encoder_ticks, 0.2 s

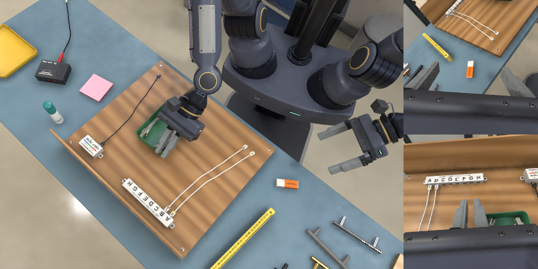R joints -3 19 3 121 66 -33 114, 538 -247 74, 76 -21 -61, -27 -96 0, 10. L joints 12 -6 1 132 54 39 42, 382 144 122, 49 -66 -57, -87 -30 -39, 110. Torso joints 440. Camera 803 -56 870, -40 -13 -91, -40 92 4
2009,2259,2080,3427,2795,1673,3346,10,2180,1983,2057,3555,2663,2494,2527,110,440

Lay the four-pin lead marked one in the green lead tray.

1974,2357,2092,3330,2837,1630,3334,10,2180,1983,2057,3555,2663,2495,2527,110,440
